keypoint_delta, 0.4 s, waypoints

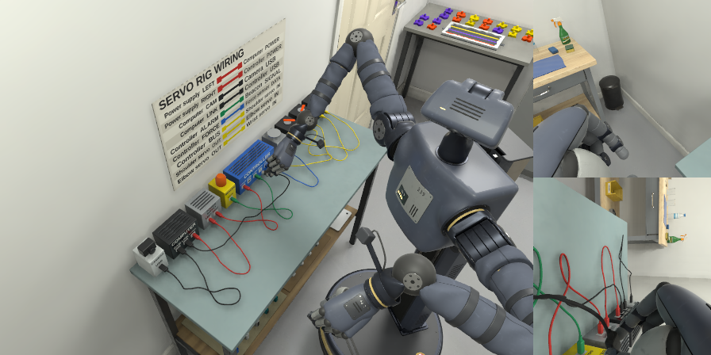R 12 1010 979, -68 73 5, -8 -1 -100, 3, tips 17 34 124, 16 60 126, 6 45 62, -10 43 55, -22 42 51. L 111 790 363, -32 88 34, 76 3 65, 9, tips 16 -30 124, 15 -64 125, 6 -43 74, -10 -40 66, -22 -39 59. Base. Camera 1172, 0 73 68, 100 0 0

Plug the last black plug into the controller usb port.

R476555490522498554509498567t503530487i506471486m500500500r500499500l501500500 L500500499499501501499501501t500500500i500500500m500500500r500500500l500500500 B500500500
